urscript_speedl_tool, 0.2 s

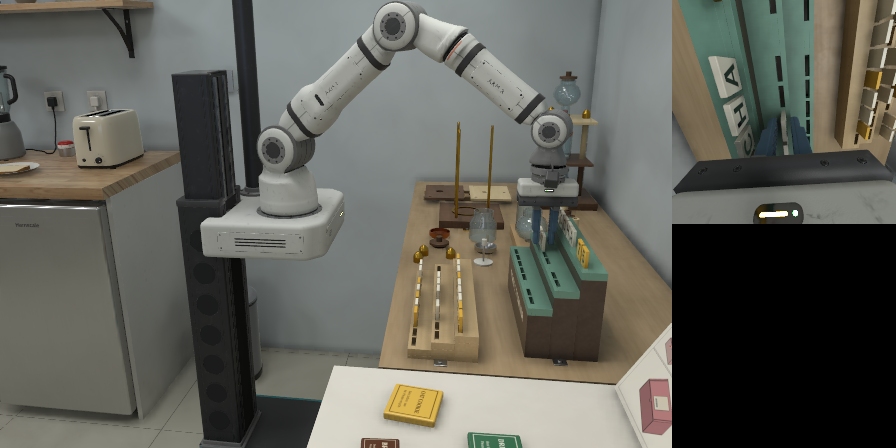R 416 418 1161, 0 100 0, -98 1 18, 18. Base. Camera 577, -1 31 95, 100 3 0

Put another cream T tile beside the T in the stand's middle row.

speedl(in_tool([0.000, 0.000, 0.000, 0.00, 0.00, 0.00]), a=5)
rq_move(213)
set_base([0.000, 0.000, 0.00])
